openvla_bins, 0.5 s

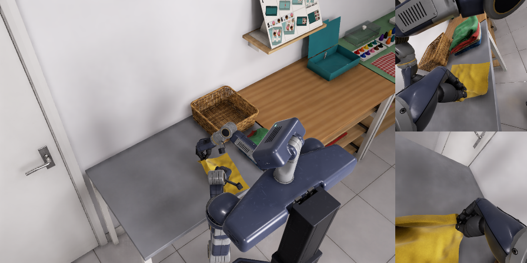R 29 139 1919, -3 69 73, -100 -6 2, 0, tips 15 40 124, 23 50 126, 4 48 125, -13 47 121, -28 49 109. L 127 253 1806, -6 62 78, -40 70 -59, 0, tips 15 -40 126, 20 -52 126, 3 -50 127, -12 -47 122, -28 -49 109. Base. Camera 2389, 0 -69 -73

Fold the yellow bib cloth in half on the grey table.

123 127 127 128 128 128 0 128 128 128 128 128 128 128 128 128 128 128 128 128 128 128 124 127 128 126 129 127 0 128 128 128 128 128 128 128 128 128 128 128 128 128 128 128 128 128 128
